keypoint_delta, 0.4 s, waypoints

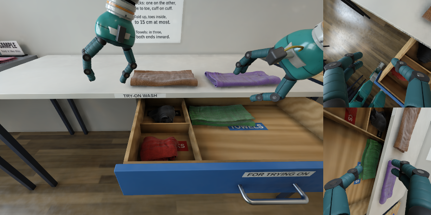R 234 148 321, -22 77 59, -29 -63 72, 66, tips 0 -42 145, 12 40 147, -12 41 147. L -147 137 343, -37 93 -6, 81 35 47, 65, tips 0 42 145, 12 -41 147, -12 -41 146. Base. Head 0 35. Camera 1063, 0 58 81, 100 0 0

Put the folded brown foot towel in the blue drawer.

R479495540479506471417507439t500501501i500500500m500500500 L531507504489501490475483515t500501500i500500500m500500500
